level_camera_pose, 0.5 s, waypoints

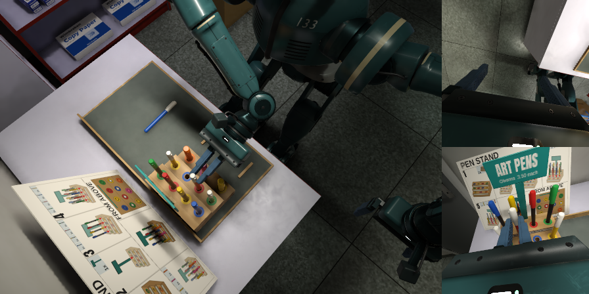R -64 639 168, -65 38 -66, -71 -1 70, 13. L 329 636 44, 0 100 0, -72 0 69, 110. Base. Camera 824, -2 94 35, 100 2 0
R484660292435538434429499570013 L582659261500600500428500569110 B500500500

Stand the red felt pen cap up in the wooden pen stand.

R484663292435538435429499570000
